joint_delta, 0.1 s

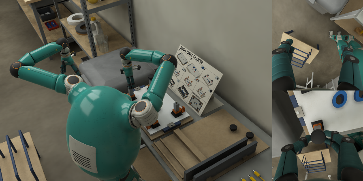R joints 116 24 -82 93 -75 82 42, 367 98 1010, 0 0 -100, -65 -76 0, 32, tips 0 -25 145, 12 25 146, -12 24 146. L joints 101 135 -79 131 -66 93 -71, 221 454 1076, 0 0 -100, 0 -100 0, 126, tips 0 75 145, 12 -74 147, -12 -74 147. Torso joints 473. Base. Camera -770 -807 2158, 61 46 -64, 54 -84 -9

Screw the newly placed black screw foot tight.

R516505479503517479774485t500521492i500482494m500483495 L499499499500499499501500 B500500500
